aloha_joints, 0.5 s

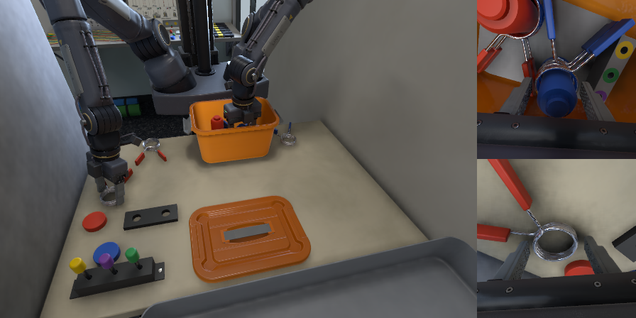R joints 21 44 -5 105 -68 23 -92, 453 -394 22, 15 -20 -97, 78 62 0, 74. L joints -10 52 21 113 -54 43 -101, 367 29 76, -4 1 -100, -11 99 1, 65. Torso joints 526. Base. Camera 1025 -209 557, -72 25 -64, 32 95 1
[-0.166, 0.900, 0.364, 1.974, -0.935, 0.758, -1.756, 0.59, 0.373, 0.762, -0.081, 1.838, -1.189, 0.396, -1.600, 0.67, 0.526, 0.000, 0.000, 0.000]

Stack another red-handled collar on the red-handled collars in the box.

[-0.165, 0.885, 0.375, 1.974, -0.921, 0.772, -1.764, 0.59, 0.372, 0.740, -0.068, 1.848, -1.169, 0.415, -1.611, 0.48, 0.526, 0.000, 0.000, 0.000]
